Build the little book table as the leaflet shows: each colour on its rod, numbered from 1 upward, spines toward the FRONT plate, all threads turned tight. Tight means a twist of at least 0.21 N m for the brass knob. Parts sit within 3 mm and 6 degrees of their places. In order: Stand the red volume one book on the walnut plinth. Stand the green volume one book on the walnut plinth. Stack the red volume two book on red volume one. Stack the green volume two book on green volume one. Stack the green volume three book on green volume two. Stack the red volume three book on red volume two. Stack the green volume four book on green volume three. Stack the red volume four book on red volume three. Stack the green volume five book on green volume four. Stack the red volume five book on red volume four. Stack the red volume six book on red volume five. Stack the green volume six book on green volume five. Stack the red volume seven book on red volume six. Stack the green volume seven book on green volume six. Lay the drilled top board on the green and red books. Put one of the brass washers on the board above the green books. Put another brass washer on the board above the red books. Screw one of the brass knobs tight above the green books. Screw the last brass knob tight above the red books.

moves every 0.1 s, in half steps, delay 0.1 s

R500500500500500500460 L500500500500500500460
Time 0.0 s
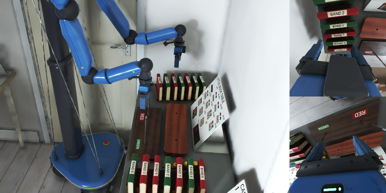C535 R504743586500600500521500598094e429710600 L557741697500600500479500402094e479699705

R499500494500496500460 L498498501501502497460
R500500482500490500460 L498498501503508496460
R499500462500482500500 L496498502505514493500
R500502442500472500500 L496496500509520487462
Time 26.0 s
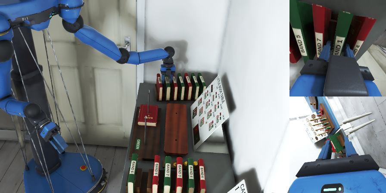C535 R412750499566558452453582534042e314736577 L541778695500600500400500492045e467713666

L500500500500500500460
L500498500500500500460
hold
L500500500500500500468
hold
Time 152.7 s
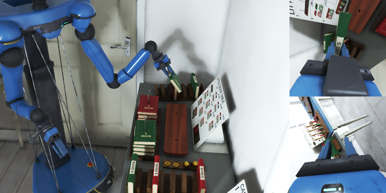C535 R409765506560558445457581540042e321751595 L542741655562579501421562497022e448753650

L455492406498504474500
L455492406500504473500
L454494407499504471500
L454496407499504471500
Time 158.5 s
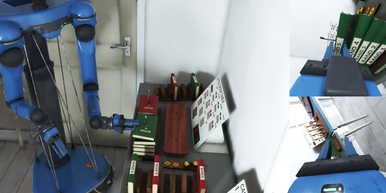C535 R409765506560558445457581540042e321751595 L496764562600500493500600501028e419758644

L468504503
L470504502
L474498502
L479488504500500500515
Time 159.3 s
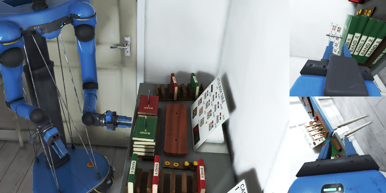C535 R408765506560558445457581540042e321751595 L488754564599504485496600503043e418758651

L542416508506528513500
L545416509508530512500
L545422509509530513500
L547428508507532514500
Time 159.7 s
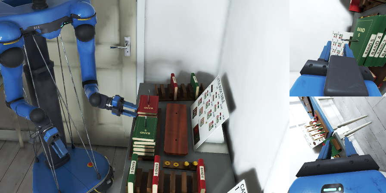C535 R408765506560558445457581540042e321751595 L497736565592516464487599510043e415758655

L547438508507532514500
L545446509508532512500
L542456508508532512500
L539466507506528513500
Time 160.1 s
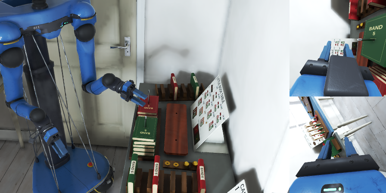C535 R408765506560558445457581540042e321751595 L507725567580526446482597519043e420758646

L527478504505522511500
L517488503504514507500
hold
L500498500500502500500
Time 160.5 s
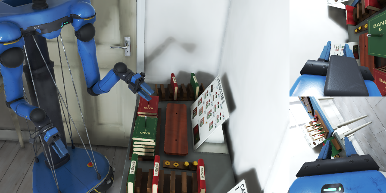C535 R409765506560558445457581540042e321751595 L512720568570533437478594525043e427757641

hold
L500500500
hold
hold
hold
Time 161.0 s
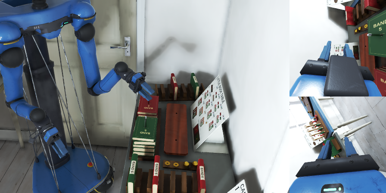C535 R409765506560558445457581540042e321751595 L512720568570533436479594525043e427757642

L500502500
hold
hold
hold
B500499502
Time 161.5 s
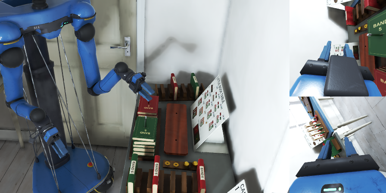C535 R409765506560558445457581540042e321751595 L512721568570533436479594525043e426757642

B499498509
B497495519
B496492529
B495489538
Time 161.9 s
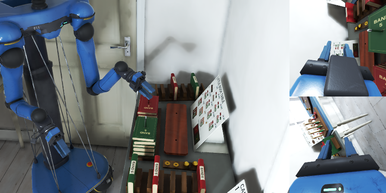C535 R413765508563558448455581537042e320751592 L513721576573533440477594524043e423757644

B494487546
B493485553
B493483561
B492481567
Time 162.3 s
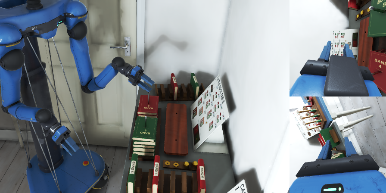C535 R426765515571558461449581528042e319751582 L512721601583533455473594519043e412757650

B492479571
B491478575
L499498498 B491478577
B491478578
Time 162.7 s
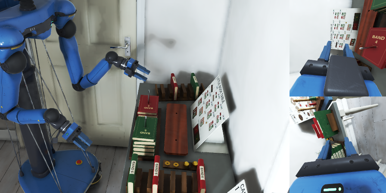C535 R440765526578558479444581515042e321751567 L503720630591532476470595512043e396757655

B491478578
B491478577
B492479573
B492480570
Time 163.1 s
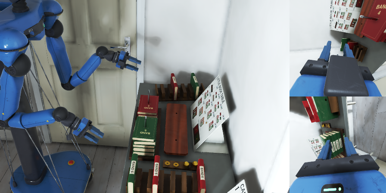C535 R451765541581558497442581502042e326751553 L489720656595532497468595505043e378757656

B492482565
B493484558
B494486551
B495488543
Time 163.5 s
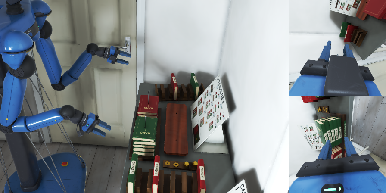C535 R457765554581558512442581492042e332751543 L474720674594532514467595499043e365757654

B495490534
B496493524
B498496515
hold
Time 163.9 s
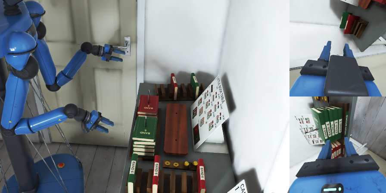C535 R459765559580558517443581488042e335751539 L468720679592532520468595497043e359757652

hold
hold
hold
hold
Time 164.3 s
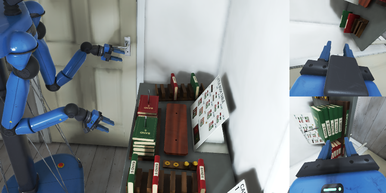C535 R459765559580558517443581488042e335751539 L468721680592533520467594497043e359757652

R510500488500502504500 L489512496
R525500474499504512500 L479528495
R546500453498506519500 L463552489498500505500
R562500436497506526500 L448570486497500508500
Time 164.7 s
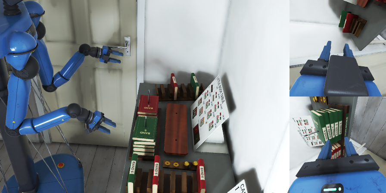C535 R464765553575565514436576489042e345754543 L463727678592534520466594496043e350758650

R571500427498508532500 L440580483497500508500
R573498421498510532500 L437586482496500511500
R573498421498510532500 L437588482495498516500
R571498422496510533500 L436588483494498519500
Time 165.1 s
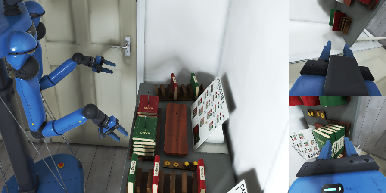C535 R480765536558581510419559493042e378758542 L450746674588543519458590493043e329756644

R571498422496510533500 L437586482492500520500
R571496422496510533500 L443578484493500521500
R571496422496508533500 L456558488495500516500
R571496422498508532500 L471538492496500511500
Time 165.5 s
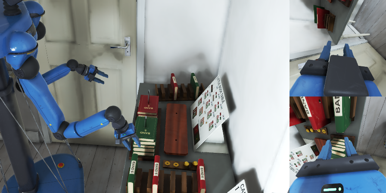C535 R496765518536593505407536498042e408749534 L437762671581556517446583489043e316751640

R571496422498510532500 L487520497
R570494425496510531500 L497506499499500503500
R563494433496508527500
R554494442496508524500
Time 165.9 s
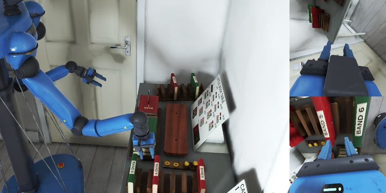C535 R511764502512599502401512504042e432731524 L436765671580558516443581488043e314751639

R543496452496506520500
R533496463498504514500
R521498476499502507500
hold
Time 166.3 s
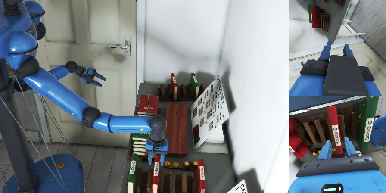C535 R519763493500600501400500508042e444715519 L436765671580558516443581488043e315751639

hold
hold
hold
hold
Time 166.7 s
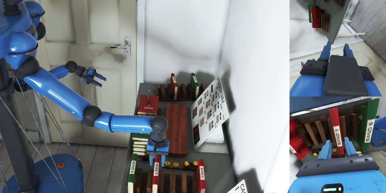C535 R519763493501600500400501508042e444715519 L436765671580558516443581488043e315751639

hold
R501500502
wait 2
R498500501
hold
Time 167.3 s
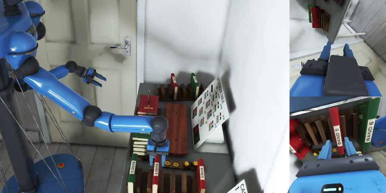C535 R519763493501600500400501508042e444715519 L436765671580558516443581488043e315751639

R500502500
R499514498499502503500
R496530497
R497546499
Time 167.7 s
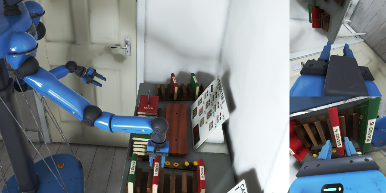C535 R519768493499600500400499508042e444715519 L436765671580558516443581488043e315751639

R497554499
R497546499
R497532499
R498516501
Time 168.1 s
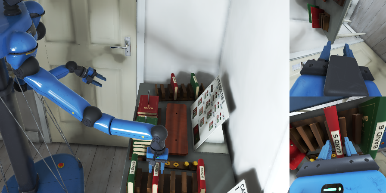C535 R518777493499600500400499508042e443716519 L436765671580558516443581488043e315751639

R500506500
hold
hold
R500498500500500500460
R500498500500500500460
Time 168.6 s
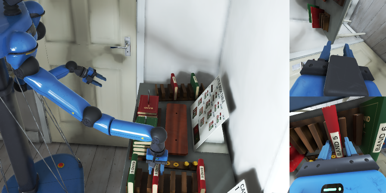C535 R518778493499600500400499508042e443716519 L436765671580558516443581488043e315751639

R500498500500500500460
R500500500500500500460
hold
R500500500
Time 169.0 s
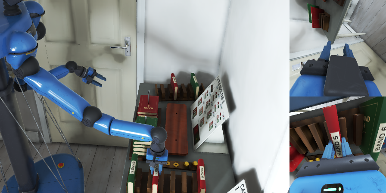C535 R518778493499600500400499508026e443716519 L436765671580558516443581488043e315751639

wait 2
R500498500
R500492500
R500480500
R500456500
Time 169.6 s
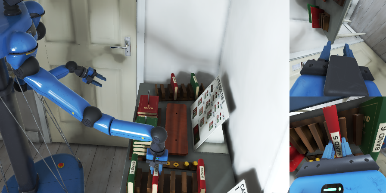C535 R518776493499600500400499508026e443716519 L436765670580558516443581488043e315751639

R498436501498500496500
R494416501499500489500
R490406503500500482500
R487408506498500474500
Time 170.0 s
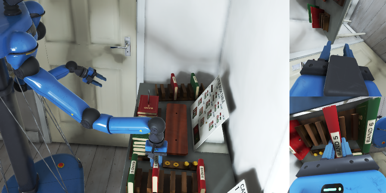C535 R517757493510599499401510508026e440720519 L436765671580558516443581488043e315751639

R486420516497500468500
R491438540497500468500
R497456566497500468500
R501472591497500468500
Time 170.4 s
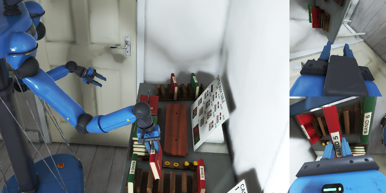C535 R515746502532595497406532508026e432731524 L436765670580558516443581488043e315751639

R503482604497500468500
R502484606498500470500
R499486606498498470500
R497486606498498470500
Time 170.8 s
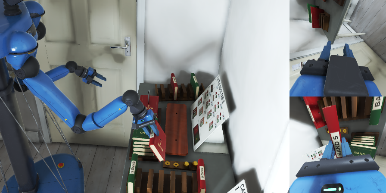C535 R516742525553584495416553507026e422742537 L436765671580558516443581488043e315751639

R495488607499500467500
R493488606499500467500
R489490608498498470500
R488492606498498470500
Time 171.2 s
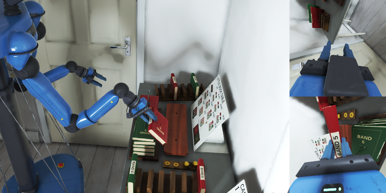C535 R514740552574567494433574505026e410749547 L436765671580558516443581488043e315751639

R487492605497498468500
R486492606497498468500
R484494606498498470500
R481496606498498470500
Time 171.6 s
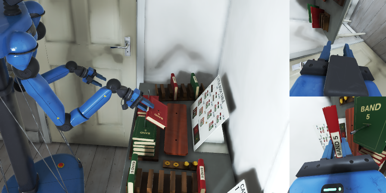C535 R512739573586550493450587504026e398753554 L436765671580558516443581488043e315751639

R481498606498500470500
R480500604498500470500
R478500605498498470500
R476502604498498470500
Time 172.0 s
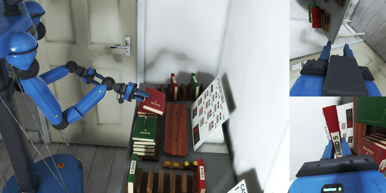C535 R508739596595529492471596502026e392754559 L436765671580558516443581488043e315751639

R476502604498498470500
R474502600498498470500
R476502590497498472500
R480502568498498479500
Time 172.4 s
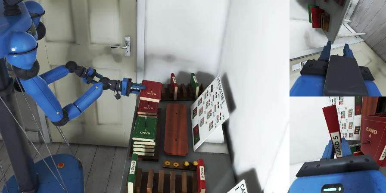C535 R502741620600505493495600500026e391753565 L436765671580558516443581488043e315751639

R487500542500498487500
R494498519
R497498504499500498500
hold
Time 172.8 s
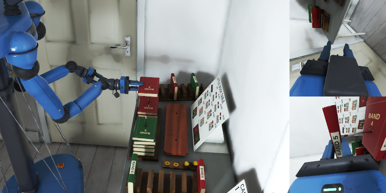C535 R501741624600501493499600500026e391752568 L436765671580558516443581488043e315751639

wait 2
R500496500
R499494498
hold
R499496498501500497500
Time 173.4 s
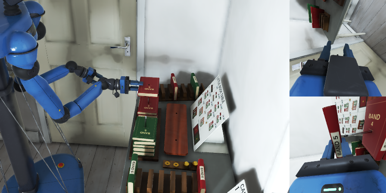C535 R501740624600501493499600500026e391752568 L436765671580558516443581488043e315751639

hold
hold
R499502498498502496500
R499506498
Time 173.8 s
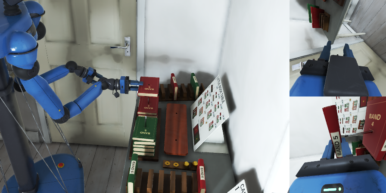C535 R501741624600501493499600500026e391752568 L436765671580558516443581488043e315751639

R500508500
R500508500
R499510498
R497512499
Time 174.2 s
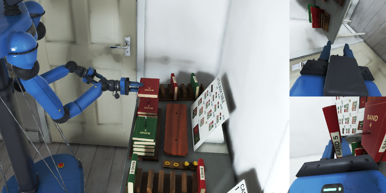C535 R501743624600500492500600499026e391752568 L436765671580558516443581488043e315751639

R498514501
R498516501
R499508498
hold
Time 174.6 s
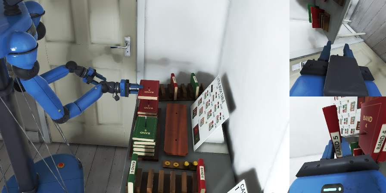C535 R501747624600500492500600499026e391752568 L436765671580558516443581488043e315751639

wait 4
R497496499
hold
hold
R497516499
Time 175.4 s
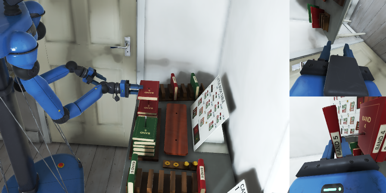C535 R501747624600500492500600499026e390752567 L436765671580558516443581488043e315751639

R497538499
R497562499
R497566499
R497552499
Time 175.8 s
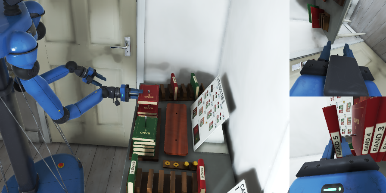C535 R501760624600500493500600499026e390752568 L436765671580558516443581488043e315751639

R496530497500500500510
R496512497500500500506
hold
hold
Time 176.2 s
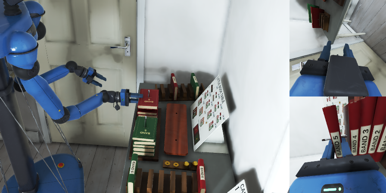C535 R501763624600500493500600499032e391752568 L436765671580558516443581488043e315751639

hold
hold
hold
R498500501
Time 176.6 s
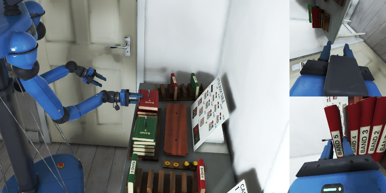C535 R501763623600500493500600499032e391752568 L436765671580558516443581488043e315751639

R494502501
R483502502
R474502502
R470502502
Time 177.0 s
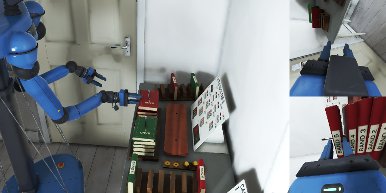C535 R497764624600500493500600499032e389753567 L436765671580558516443581488043e315751639

R467500501
R471496501
R473494496501500502510
R470488479500498504500
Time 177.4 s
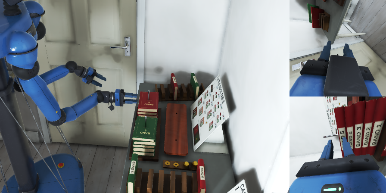C535 R491763624600500493500600500032e385754564 L436765671580558516443581488043e315751639

R468484458498494510500
R471484432499492516500
R473484411499490521500
R475484401498488523500
